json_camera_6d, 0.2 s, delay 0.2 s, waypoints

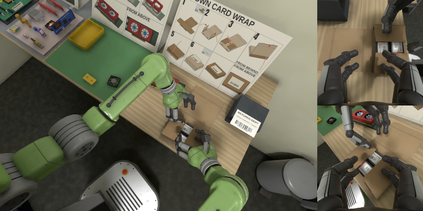R 114 121 656, -25 -40 88, 97 -15 21, 56, tips 18 -36 147, 18 36 146, -18 36 146, -18 -36 147. L 104 31 696, 45 60 66, -57 76 -30, 55, tips 18 35 146, 18 -36 146, -18 -36 147, -18 35 146. Base. Camera 717, 2 -35 -94
{"right": {"position": [0.114, 0.121, 0.656], "rotation": [-0.048, -0.903, -0.427, 0.966, -0.151, 0.211], "gripper": 0.056, "thumb": [0.018, -0.036, 0.147], "index": [0.018, 0.036, 0.146], "middle": [-0.018, 0.036, 0.146], "ring": [-0.018, -0.036, 0.147]}, "left": {"position": [0.104, 0.031, 0.696], "rotation": [0.686, 0.244, -0.685, -0.572, 0.763, -0.302], "gripper": 0.055, "thumb": [0.018, 0.035, 0.146], "index": [0.018, -0.036, 0.146], "middle": [-0.018, -0.036, 0.147], "ring": [-0.018, 0.035, 0.146]}, "base": [0.000, 0.000, 0.000]}

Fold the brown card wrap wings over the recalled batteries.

{"right": {"position": [0.103, 0.123, 0.658], "rotation": [0.140, -0.849, -0.510, 0.990, 0.109, 0.090], "gripper": 0.056, "thumb": [0.018, -0.036, 0.147], "index": [0.018, 0.035, 0.146], "middle": [-0.018, 0.036, 0.146], "ring": [-0.018, -0.037, 0.147]}, "left": {"position": [0.106, 0.029, 0.698], "rotation": [0.691, 0.250, -0.678, -0.571, 0.763, -0.301], "gripper": 0.055, "thumb": [0.018, 0.034, 0.147], "index": [0.018, -0.036, 0.146], "middle": [-0.018, -0.036, 0.147], "ring": [-0.018, 0.034, 0.147]}, "base": [0.000, 0.000, 0.000]}
